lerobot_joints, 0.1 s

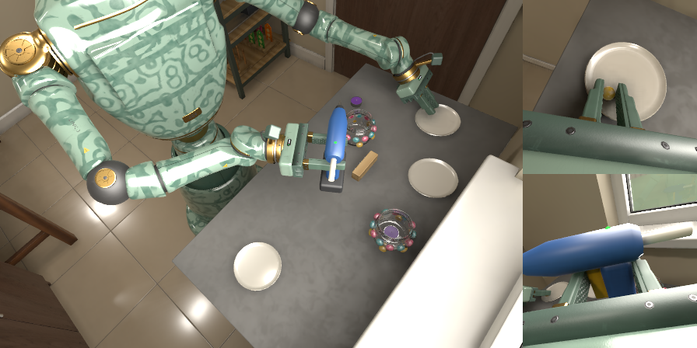R joints 72 6 -94 84 -22 -45 -65, 569 176 1036, 73 69 0, 69 -73 0, 50. L joints 10 42 8 79 47 -53 -155, 518 586 822, 66 25 -71, 35 -94 0, 18. Torso joints 341. Base. Camera 852 -113 1625, -50 19 -84, 57 81 -16
{"right_j1.pos": 72.3, "right_j2.pos": 5.6, "right_j3.pos": -93.9, "right_j4.pos": 84.2, "right_j5.pos": -22.5, "right_j6.pos": -44.8, "right_j7.pos": -65.3, "right_grip.pos": 46, "left_j1.pos": 9.9, "left_j2.pos": 41.6, "left_j3.pos": 7.7, "left_j4.pos": 79.1, "left_j5.pos": 47.2, "left_j6.pos": -53.3, "left_j7.pos": -155.1, "left_grip.pos": 16, "t1.pos": 341.4, "forward.pos": 0.0, "left.pos": 0.0, "turn_left.pos": 0.0}

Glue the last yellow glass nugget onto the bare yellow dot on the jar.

{"right_j1.pos": 72.4, "right_j2.pos": 5.6, "right_j3.pos": -93.8, "right_j4.pos": 84.3, "right_j5.pos": -22.4, "right_j6.pos": -44.9, "right_j7.pos": -65.3, "right_grip.pos": 44, "left_j1.pos": 9.6, "left_j2.pos": 41.9, "left_j3.pos": 7.9, "left_j4.pos": 80.1, "left_j5.pos": 47.4, "left_j6.pos": -54.1, "left_j7.pos": -154.3, "left_grip.pos": 13, "t1.pos": 341.5, "forward.pos": 0.0, "left.pos": 0.0, "turn_left.pos": 0.0}
